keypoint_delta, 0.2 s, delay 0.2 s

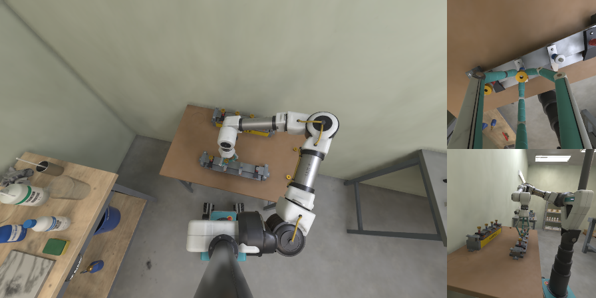R 15 921 338, 0 100 0, 41 0 -91, 21, tips 0 -17 199, 15 7 199, -15 9 199. Base. Camera 1025, 0 91 41, 100 0 0

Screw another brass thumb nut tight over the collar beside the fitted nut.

R500499500532500483466500517t500515495i477493492m519486491 B500500500
